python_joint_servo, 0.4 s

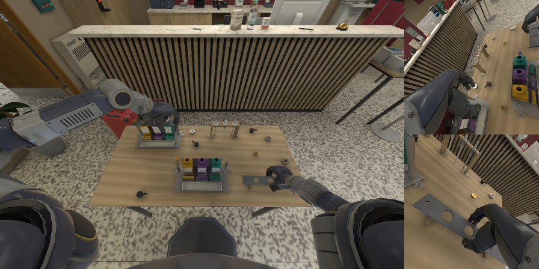R joints 105 70 -135 110 19 -28 48, 344 -345 54, 1 1 -100, 100 0 1, 38, tips 15 18 125, 23 71 125, 6 70 125, -9 40 60, -21 40 54. L joints 55 91 -90 101 93 -53 -3, 494 141 289, 0 0 -100, -66 75 0, 44, tips 15 -17 124, 24 -76 125, 6 -76 125, -10 -40 66, -21 -39 59. Torso joints 651. Base. Head 0 52. Camera 108 -1 725, 61 0 -79, 0 -100 0
right.servo_j([1.828, 1.225, -2.353, 1.917, 0.337, -0.491, 0.844])
right.gripper.move(0.038)
right.move_thumb(0.015, 0.018, 0.125)
right.move_index(0.023, 0.071, 0.125)
right.move_middle(0.006, 0.070, 0.125)
right.move_ring(-0.009, 0.040, 0.060)
right.move_little(-0.021, 0.040, 0.054)
left.servo_j([0.961, 1.591, -1.566, 1.767, 1.621, -0.926, -0.054])
left.gripper.move(0.044)
left.move_thumb(0.015, -0.017, 0.124)
left.move_index(0.024, -0.076, 0.125)
left.move_middle(0.006, -0.076, 0.125)
left.move_ring(-0.010, -0.040, 0.066)
left.move_little(-0.021, -0.039, 0.059)
torso.move(0.651)
base.move(0.000, 0.000, 0.000)
head.move(0.001, 0.907)

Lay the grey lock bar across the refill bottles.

right.servo_j([1.727, 1.325, -2.176, 2.209, 0.456, -0.793, 0.936])
right.gripper.move(0.023)
right.move_thumb(0.017, 0.051, 0.114)
right.move_index(0.022, 0.055, 0.121)
right.move_middle(0.005, 0.054, 0.119)
right.move_ring(-0.009, 0.040, 0.057)
right.move_little(-0.021, 0.040, 0.052)
left.servo_j([0.881, 1.332, -1.601, 1.480, 1.855, -1.111, -0.980])
left.move_little(-0.021, -0.039, 0.060)
